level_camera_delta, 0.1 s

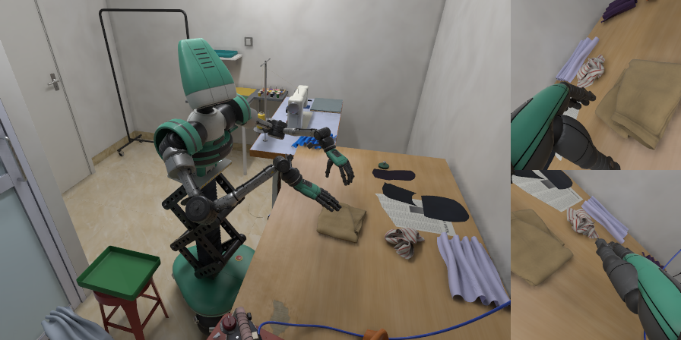R 203 736 963, 6 100 -1, 98 -6 -19, 30, tips 55 104 74, 27 143 97, 5 153 102, -18 145 98, -40 123 85. L 371 783 1241, 8 99 -12, -58 14 80, 96, tips 16 10 123, 21 -105 125, 4 -106 126, -13 -106 121, -29 -105 102. Base. Camera 1731, -1 51 86, 100 1 0

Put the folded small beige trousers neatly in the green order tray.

R500499500500500500499t500500500i500499500m499499501r500500500 L500507483501509501493t499493501i500505501m500504500r500506500l500504502 B500500500
